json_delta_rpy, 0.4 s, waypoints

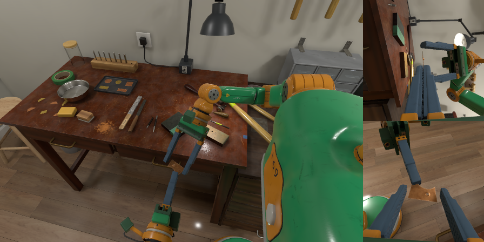R 330 -134 125, 29 65 -70, 92 -40 1, 59. L 327 -98 115, 0 -100 -1, -1 -1 100, 0. Camera 234 168 644, 17 -67 -73, -97 -23 -2

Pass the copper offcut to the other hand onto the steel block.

{"right": {"position": {"x": -0.1, "y": 0.4, "z": 0.4}, "rotation": {"roll": 0.1, "pitch": 0.0, "yaw": 0.0}, "grip": 0.65}, "left": {"position": {"x": 0.1, "y": 0.0, "z": 0.1}}}
